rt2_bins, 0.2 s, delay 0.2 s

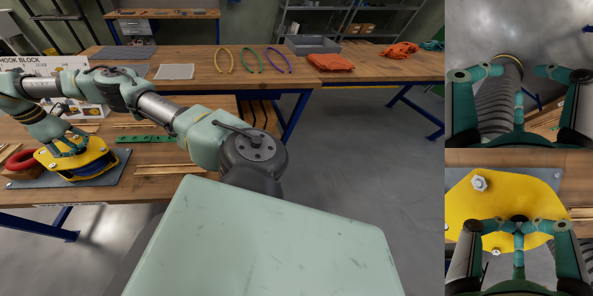R 643 -246 935, -3 -6 -100, -98 18 2, 9, tips 0 -13 131, 10 6 130, -10 6 130. L 416 410 1054, 0 -1 -100, 100 9 0, 57, tips 0 36 138, 32 -18 138, -32 -18 138. Base. Head -73 50. Camera 49 -72 1352, 18 -61 -77, -96 -29 1

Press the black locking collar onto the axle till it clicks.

0 128 128 128 128 128 128 174 128 126 128 130 129 128 126 129 128 128 128 128 128 128 128 153 128 128 128 128 128 128 128 128 128 128 128 128 128 128
